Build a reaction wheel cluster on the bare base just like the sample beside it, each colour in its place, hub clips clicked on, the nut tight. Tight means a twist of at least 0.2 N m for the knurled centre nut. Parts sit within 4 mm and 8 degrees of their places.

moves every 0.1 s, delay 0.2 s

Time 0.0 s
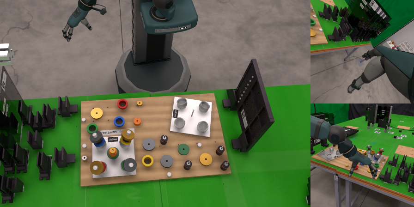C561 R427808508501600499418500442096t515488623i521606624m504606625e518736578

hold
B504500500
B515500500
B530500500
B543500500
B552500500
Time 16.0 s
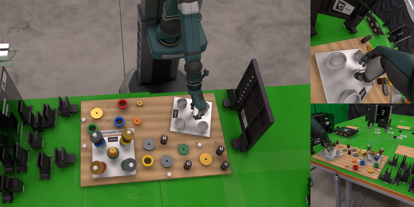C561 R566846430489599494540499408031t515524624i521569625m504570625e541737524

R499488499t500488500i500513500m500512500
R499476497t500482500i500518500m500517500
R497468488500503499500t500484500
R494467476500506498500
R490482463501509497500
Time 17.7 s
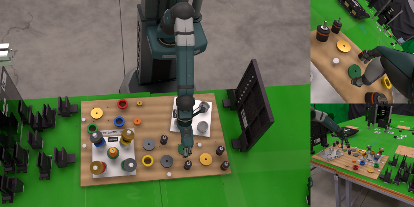C561 R554850387500600499509499400066t515506624i521587625m504587625e541751492

R499500500500500500500
hold
hold
hold
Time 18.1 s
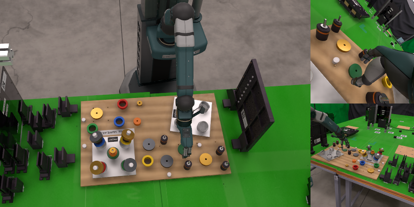C561 R554850387500600499508499400066t515506624i521587625m504587625e541752491

R500508501
R500515501
R500515500
R500511500
R500507500
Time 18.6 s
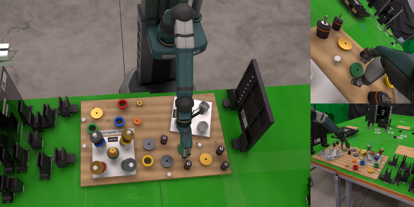C561 R554854388500600499508499400066t515506624i521587625m504587625e541753490

hold
hold
hold
R500500500
hold
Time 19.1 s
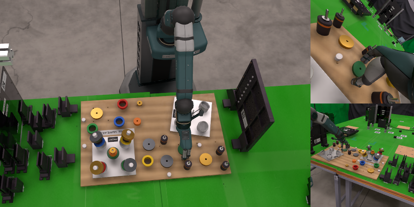C561 R554857387500600499508499400066t515506624i521587625m504587625e542754488

hold
Rt500507500i500495500m501495500
hold
Ri500495500m500495500
Rt500505500i500495500m500495500
Rt500505500i500495500m500495500
Ri500495500m500495500
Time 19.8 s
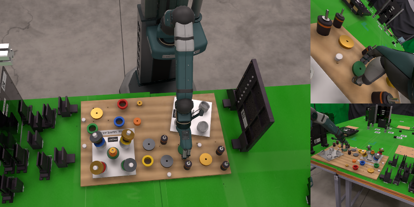C561 R554856387500600499508499400057t515511624i521583625m504583625e542754489

Rt500504500i500495500m500495500
Rt500504500i500495500m500495500
Rt500499500i500499500m500495500
Rt500504500i500499500m500500499
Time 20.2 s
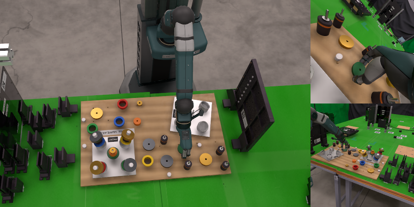C561 R554856387500600499508499400048t515514624i521577625m504577625e542754489

Rt501508499i500497499m500500499
hold
R500498500i500496499m500498500
R500493500t500507500m500497500
R500484500i500495500
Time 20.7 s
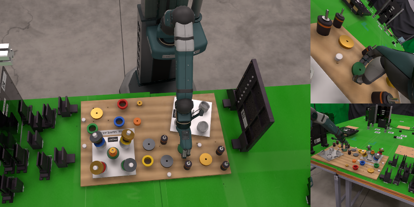C561 R554856387500600499508499400046t515515624i521576625m504577625e542754489

R499476500
R499478500
R500489500
hold
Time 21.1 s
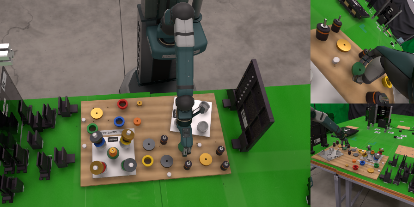C561 R554849387500600499508499400046t515515625i521576625m504576625e541751491

hold
hold
R500489500
R500478503
R503473515500499500500
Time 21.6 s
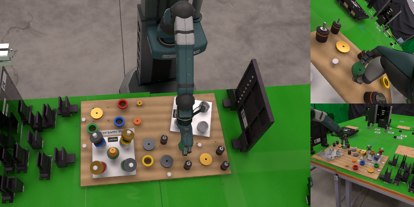C561 R554848387500600499508499400046t515515625i521576626m504576625e541751492

R506474528500498500500
R509477539500497500500
R510482545501497500500
R511485547501496500500
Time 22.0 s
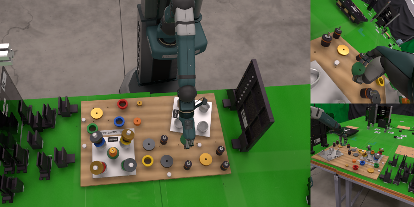C561 R555839392500600499509499400046t515515625i521576626m504576625e541745501

R511485547501496500500
R512485548501496500500
R511488546501496500500
R509500536501496500500
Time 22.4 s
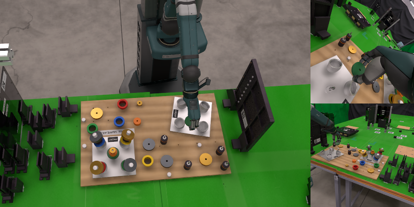C561 R560830413500600498515498401046t515515625i521576626m504576625e540738520

R507512524501497500500
R504517512
R502515504
R501508501
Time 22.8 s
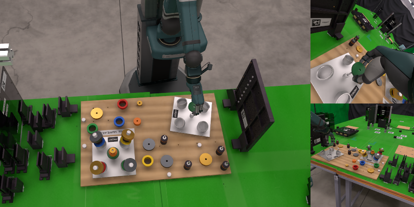C561 R564828428500600498520498402046t515515625i521576626m504576625e539736533

R501503500
hold
hold
hold
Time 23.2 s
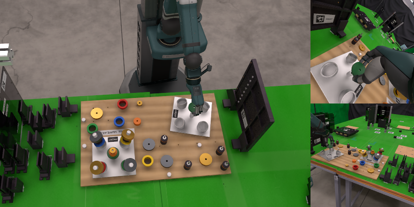C561 R565834430500600499521499402046t515515625i521576626m504576625e539736532

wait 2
R500501498501499501500
R501503496501498502500
R501505497
R500506500
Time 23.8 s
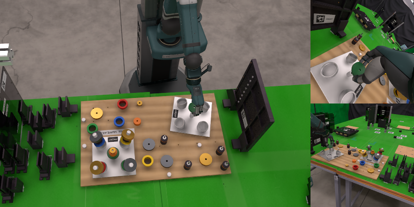C561 R565834429500600500521500402046t515515625i521576626m504576625e539736531

R500505501
R500505500
R500506500
R500507500
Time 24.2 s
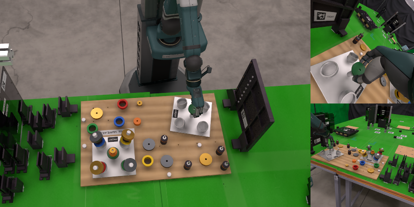C561 R565836429499600500523501403046t515515625i521576626m504576625e540736529

R500510500
R500512500
R500512500
R500511500
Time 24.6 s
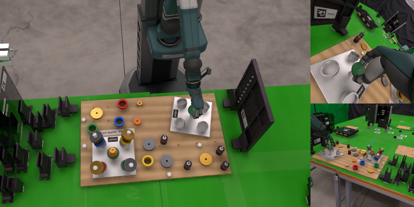C561 R565839429499600500523501403046t515515625i521576626m504576625e540737527

R500509500
R500507500
R500504500
R500503500
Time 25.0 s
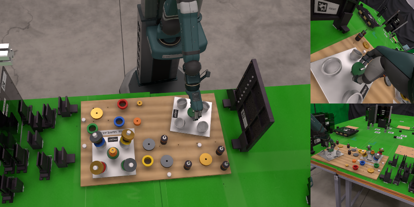C561 R565844429499600500523501403046t515515625i521576626m504576625e541737524

hold
hold
hold
Rt500504500i500498500m500499500
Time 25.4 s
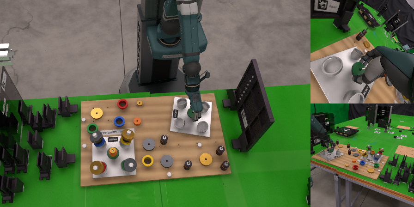C561 R565846429499600500523501403047t515514625i521576626m504576625e541737523

Rt500501500i500499500m500499500
Rt500498500i500502500m500502500
Rt500496500i500504500m500504500
Rt500491500i500511500m500511500
Rt500493500m500509500
Rt500496500i500506500m500506500
hold
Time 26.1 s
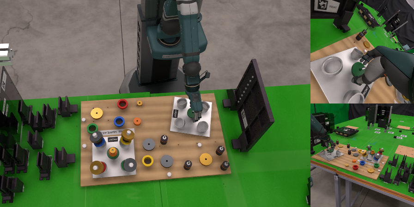C561 R565846429499600500523500403059t515509625i521583626m504583625e541737523

R499493500t500501500
R499482500
R488478498500503500500
R469484495500509499500
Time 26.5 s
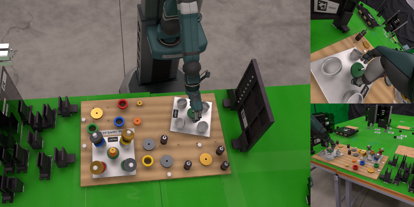C561 R565844429499600500523501403065t515507625i521587626m504586625e541737524

R454492492500514498500
R446499491499516498500
R443503491499516499500
R441505491499516499500
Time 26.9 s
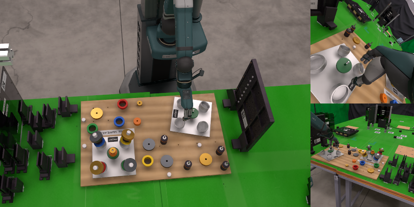C561 R551838427501600500508500400064t515507625i521587626m504586625e539736529

R440505490499517498500
R440505490499517498500
R440504491499516498500
R440504491500516499500
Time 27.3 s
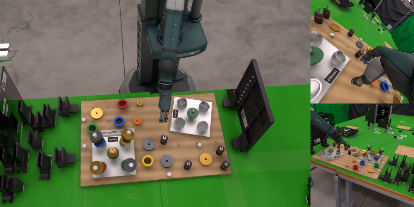C561 R530839424503600498486499401064t515507625i521587626m504586625e536737526

R445508492500514499500
R455515494500511499500
R469519497499508499500
R484519499
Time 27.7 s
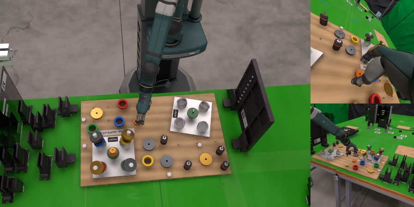C561 R505842420506600497462499407064t515507625i521587626m504586625e531738520

R494514500
hold
hold
R499500501
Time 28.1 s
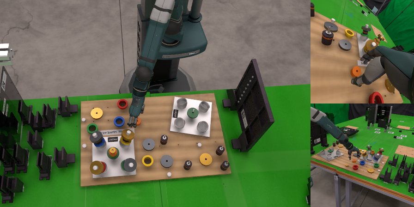C561 R499849420506600496457499410064t515507625i521587626m504586625e528740514

hold
hold
R500508500t500504500i500496500m500495500
R500516501
R500517501m500495500
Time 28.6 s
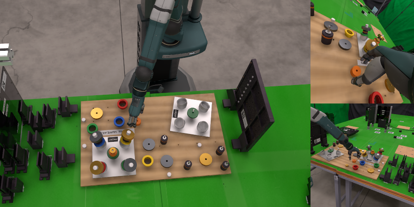C561 R499849420506600495457499410064t515507625i521587626m504586625e527740514

R500513500500500500500t500503500i500496500m500495500
R500507500t500503500i500496500
Rt500504500i500496500
Rt500501500i500499500
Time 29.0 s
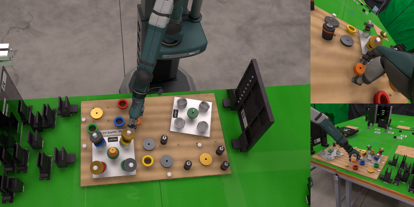C561 R499855420506600496457499410055t515511625i521582626m504581625e526742510

Rt500505499i500496499m500498499
Rt500501500i500498500m500499500
Rt500504500i500495500m500495500
Rt500504500i500495500
Rt500505500i500495500m500495500
Rt500504500i500494500m500495500
